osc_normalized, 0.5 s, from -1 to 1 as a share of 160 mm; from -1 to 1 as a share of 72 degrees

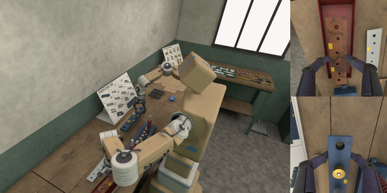R 450 -118 56, 0 -1 -100, -100 -6 0, 42, tips 0 -28 145, 0 31 146. L 272 458 54, 0 0 -100, 100 -4 0, 36, tips 0 25 145, 0 -28 146. Base. Camera -93 849 938, 39 -74 -55, -86 -50 7

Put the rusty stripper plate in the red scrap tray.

[0.000, 0.000, 0.000, 0.000, 0.000, 0.000, 0.56, 0.000, 0.000, 0.000, 0.000, 0.000, 0.000, 0.009, 0.110, -0.088, 0.000, 0.000, 0.000, 0.66, 0.000, 0.000, 0.000, 0.000, 0.000, 0.000, 0.000, 0.000, 0.000]
